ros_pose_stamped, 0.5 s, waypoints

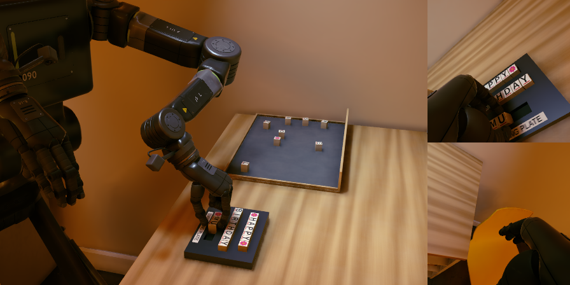R 413 -252 244, 0 0 -100, 100 0 0, 96, tips 15 -12 123, 21 106 124, 4 106 125, -13 107 122, -28 104 102. L 489 70 35, 2 1 -100, -93 -37 -2, 11, tips 15 -29 124, 15 -63 126, 7 -46 63, -10 -43 56, -22 -42 51. Base. Camera 1027 -663 619, -54 74 -41, 81 59 0
right_pose: {position: {x: 0.4133, y: -0.2517, z: 0.2441}, orientation: {x: -0.707, y: -0.707, z: 0.001, w: 0.001}}
right_gripper: {position: 0.0960}
right_thumb: {thumb_x: 0.0150, thumb_y: -0.0120, thumb_z: 0.1231}
right_index: {index_x: 0.0211, index_y: 0.1056, index_z: 0.1242}
right_middle: {middle_x: 0.0040, middle_y: 0.1063, middle_z: 0.1253}
right_ring: {ring_x: -0.0125, ring_y: 0.1067, ring_z: 0.1216}
right_little: {little_x: -0.0281, little_y: 0.1044, little_z: 0.1022}
left_pose: {position: {x: 0.4886, y: 0.0696, z: 0.0352}, orientation: {x: -0.828, y: 0.561, z: -0.004, w: 0.010}}
left_gripper: {position: 0.0107}
left_thumb: {thumb_x: 0.0148, thumb_y: -0.0287, thumb_z: 0.1243}
left_index: {index_x: 0.0155, index_y: -0.0632, index_z: 0.1259}
left_middle: {middle_x: 0.0069, middle_y: -0.0456, middle_z: 0.0627}
left_ring: {ring_x: -0.0101, ring_y: -0.0434, ring_z: 0.0557}
left_little: {little_x: -0.0219, little_y: -0.0418, little_z: 0.0509}
base: {forward: 0.0000, left: 0.0000, turn_left: 0.000}

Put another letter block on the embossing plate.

right_pose: {position: {x: 0.4133, y: -0.2517, z: 0.2443}, orientation: {x: -0.707, y: -0.707, z: 0.002, w: 0.000}}
left_pose: {position: {x: 0.4841, y: 0.1148, z: 0.0729}, orientation: {x: -0.821, y: 0.571, z: 0.006, w: 0.019}}
left_gripper: {position: 0.0221}
left_thumb: {thumb_x: 0.0149, thumb_y: -0.0213, thumb_z: 0.1242}
left_index: {index_x: 0.0145, index_y: -0.0726, index_z: 0.1250}
left_middle: {middle_x: 0.0063, middle_y: -0.0445, middle_z: 0.0716}
left_ring: {ring_x: -0.0100, ring_y: -0.0409, ring_z: 0.0631}
left_little: {little_x: -0.0216, little_y: -0.0397, little_z: 0.0569}
base: {forward: 0.0001, left: -0.0002, turn_left: 0.000}
